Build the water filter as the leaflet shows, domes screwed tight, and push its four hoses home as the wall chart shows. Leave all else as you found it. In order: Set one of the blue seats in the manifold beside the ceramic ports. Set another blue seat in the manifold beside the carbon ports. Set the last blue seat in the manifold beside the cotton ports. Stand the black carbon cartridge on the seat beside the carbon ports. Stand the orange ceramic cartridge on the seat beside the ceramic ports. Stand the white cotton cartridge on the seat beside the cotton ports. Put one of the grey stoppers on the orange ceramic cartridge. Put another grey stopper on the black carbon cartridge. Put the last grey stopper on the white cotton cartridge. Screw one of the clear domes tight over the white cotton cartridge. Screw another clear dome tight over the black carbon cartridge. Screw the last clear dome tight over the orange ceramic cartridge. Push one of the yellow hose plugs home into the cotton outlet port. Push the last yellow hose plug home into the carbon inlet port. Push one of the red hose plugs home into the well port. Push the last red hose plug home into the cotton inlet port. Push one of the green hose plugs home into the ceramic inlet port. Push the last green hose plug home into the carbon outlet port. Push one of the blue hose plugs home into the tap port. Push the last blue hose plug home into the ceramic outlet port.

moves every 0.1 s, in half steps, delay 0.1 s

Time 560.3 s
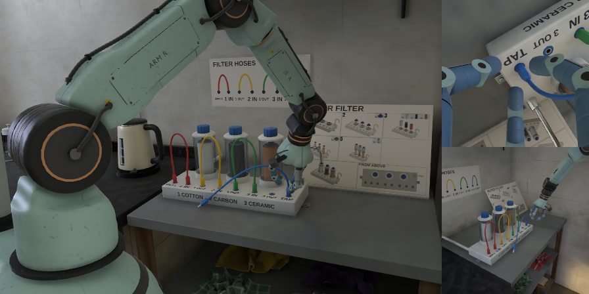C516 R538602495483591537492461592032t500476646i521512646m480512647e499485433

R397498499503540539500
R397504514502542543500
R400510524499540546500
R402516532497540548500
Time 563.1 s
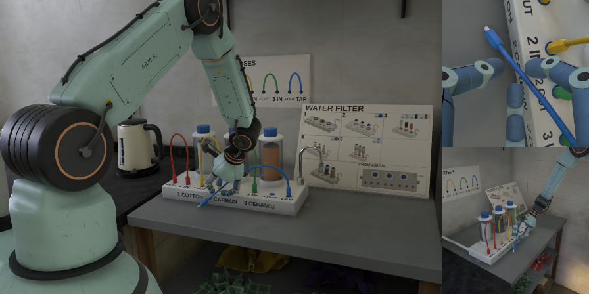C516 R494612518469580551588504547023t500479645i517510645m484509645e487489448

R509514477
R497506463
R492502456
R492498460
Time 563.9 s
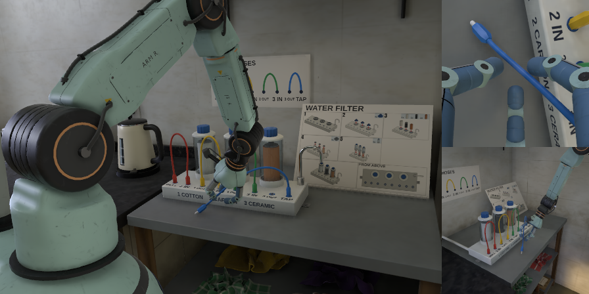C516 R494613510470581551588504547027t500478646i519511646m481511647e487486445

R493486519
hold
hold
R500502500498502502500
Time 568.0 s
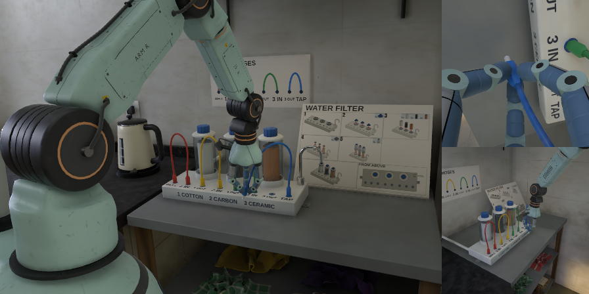C516 R518606503505598517589488544007t500487646i509505645m490506646e482480444

R570486530503488466500
R552496546500490472500
R527508552499494480500
R505516549500496486500
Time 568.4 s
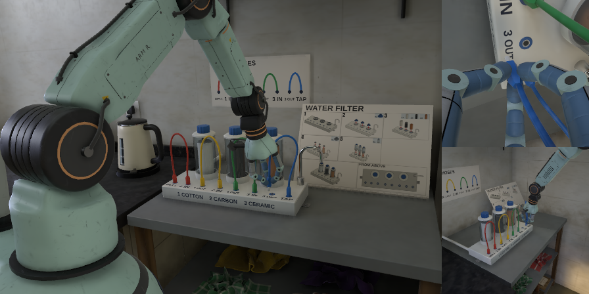C516 R532604510525595519580468551007t500487646i509505645m490506646e482484448

R496514530501498490500t500519489i478489484m524484482
R499504510t500517490i481490486m521486484
Rt500515492i483492489m519487487
hold
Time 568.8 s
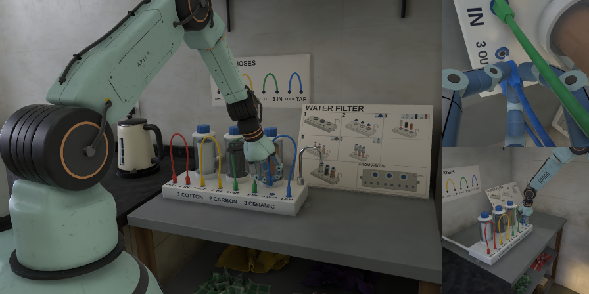C516 R532606515530593520577464552007t500487646i509505645m490505646e481486450

hold
R504510499495500503500
R509520495493500505500
R508518497
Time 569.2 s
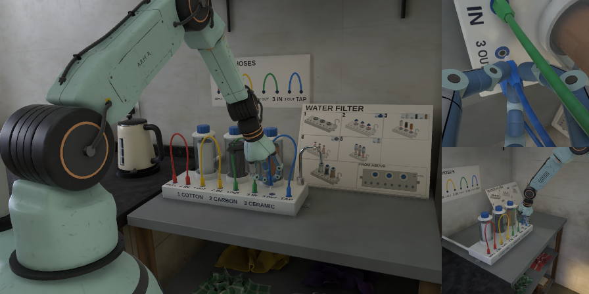C516 R533606515529594519578465553008t500487646i510505645m490505646e482487450

R502510498
R500504500
R500506500
R500510500
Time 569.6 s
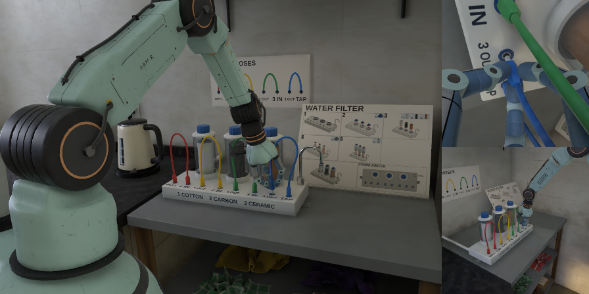C516 R533609515528594517578467553008t500487646i510505645m490505646e483489451

R500510500
Rt500517490i481491488m520486486
Rt500519488i479489485m523484483
Rt499521487i477488483m525483480
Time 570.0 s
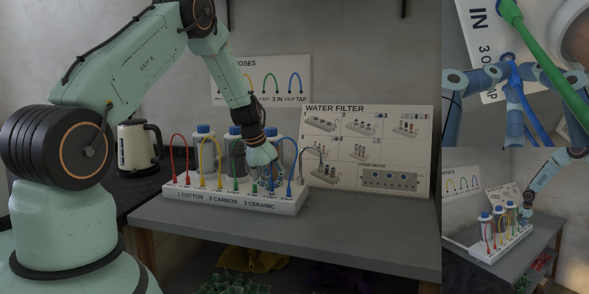C516 R533610515528594517578467553007t500487646i509505645m490505646e483490452

Rt499522487i475487482m526482479
R502504500
R502512500i476487482
R502522500
R502526500
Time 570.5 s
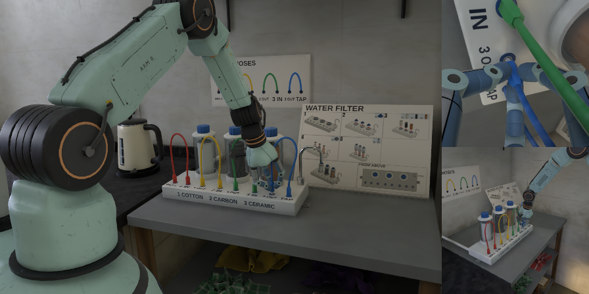C516 R533612515528594517578467553007t500488645i509505645m490505646e483491452

R502526500
R502532500
R502534500t500520488i475485480m528484478
R504530501
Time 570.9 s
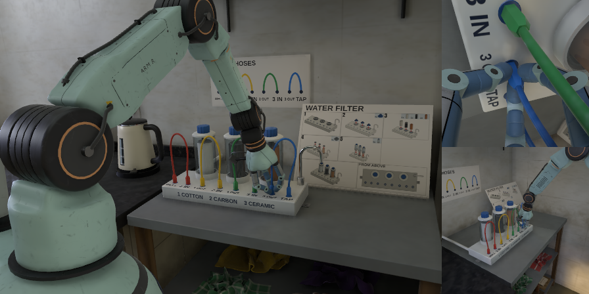C516 R533614515529594518578466553007t500488645i509506645m490506646e484492453

hold
R504522501
R504516501
R504510501
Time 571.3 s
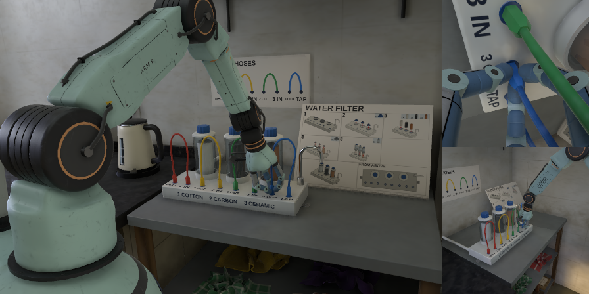C516 R533614515529594518578466553007t500489644i509506645m490507646e484492453

R502506500
R502506500
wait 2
R502502500
R502496500
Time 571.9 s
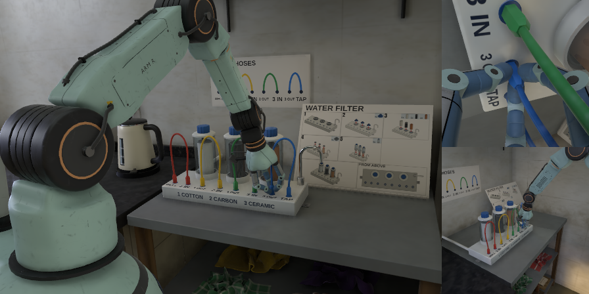C516 R533613515528594517578467553007t500488645i509506645m490506646e483492453

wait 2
Rt500516491i480489486m521488485
Rt500506497i493496496m508496496
Rt500499500i501500500m499500500
Rt500497500i503502500m497502500
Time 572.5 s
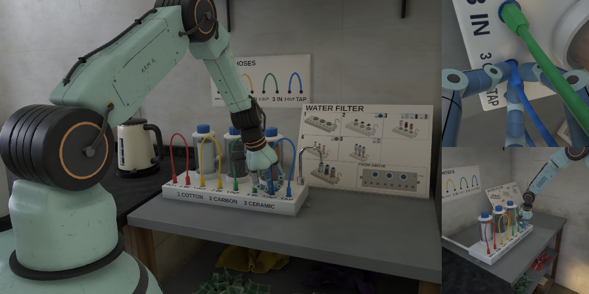C516 R533613515528594517578467553008t500487645i510506645m490506646e483492453

Rt500496500i504503500m496503500
Rt500484500i514509500m485509499
Rt500482500i513508501m487508500
Rt500490500
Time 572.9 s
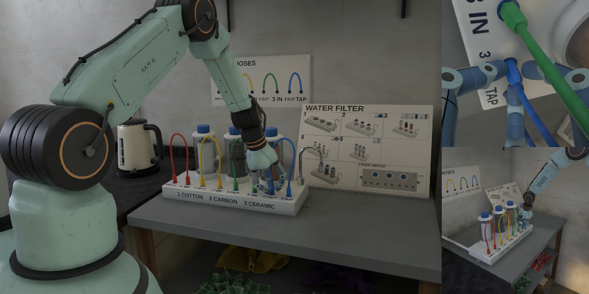C516 R533613515528594517578467553029t500476646i518511645m481511646e483492453

Rt500498501m496502501
hold
hold
hold
hold
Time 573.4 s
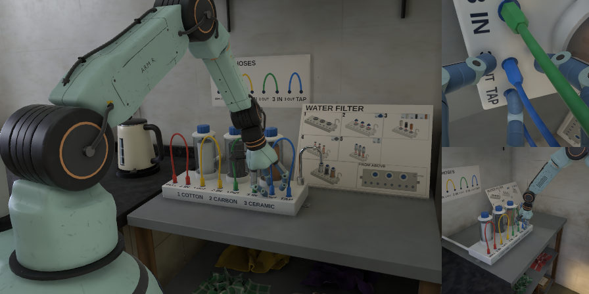C516 R533613515528594517578467553043t500471647i525515646m474515647e483491452

R500500500
R498498498
R487480492t500499501
R476462484500498500500t500499500
R482460483498496500500
R494466485496490499500
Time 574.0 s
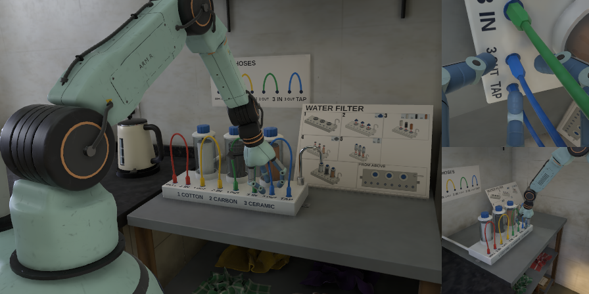C516 R531608513528594518578467553043t500470647i525515646m474515647e481487450

R499464476494480497500
R497460461493468495500t500501500
R489460448491456493500
R480462443487448494500
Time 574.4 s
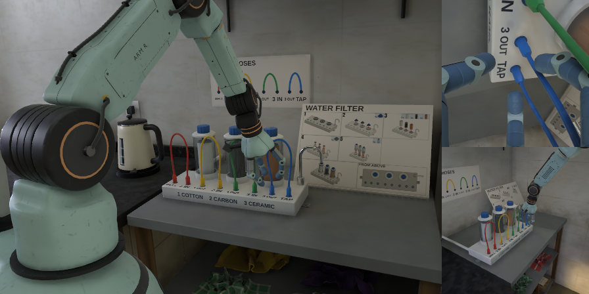C516 R529599506528594519565467569043t500470647i525515646m474515647e479476442

R472464443485442494500
R470466443480436495500
R468470445478436497500
R465472447478436501500
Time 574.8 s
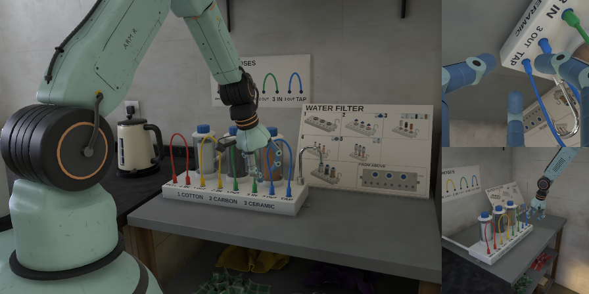C516 R524592495524595520532473591043t500470647i525515646m474515647e476468435

R463472446477434505500
R462472444475432506500
R452472439474430510500
R446474438474430514500
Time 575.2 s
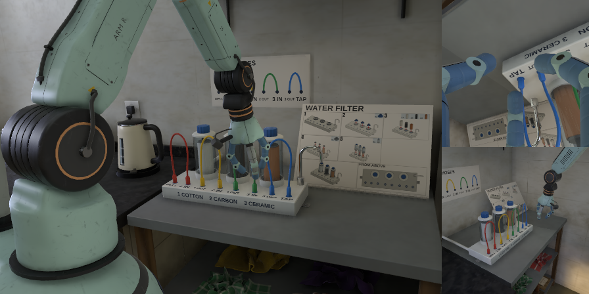C516 R515585481512599512478491597043t500470647i525515646m474515647e471460425

R449478446478444515500
R459486460484462512500
R475492478491480507500
hold
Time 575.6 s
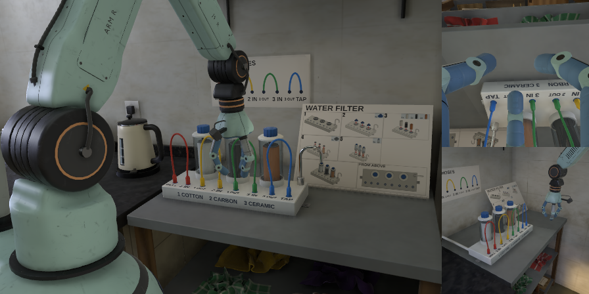C516 R505581470501600501445500583043t500470647i525515646m474515647e468456421

hold
hold
hold
hold
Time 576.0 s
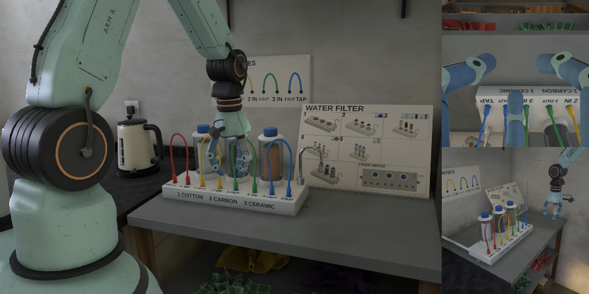C516 R504581470500600500444500583043t500470647i525515646m474515647e468457421

hold
hold
hold
hold
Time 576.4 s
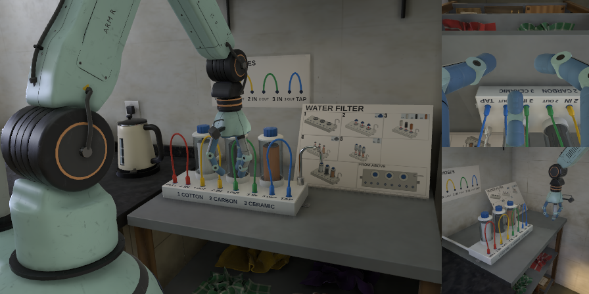C516 R504581470500600500444500583043t500470647i525515646m474515647e468457421

hold
hold
hold
hold
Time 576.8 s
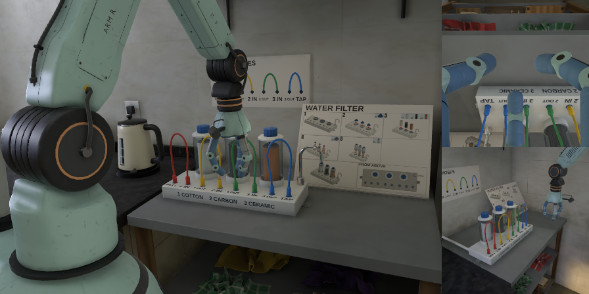C516 R504581470500600500444500583043t500470647i525515646m474515647e468457421

done
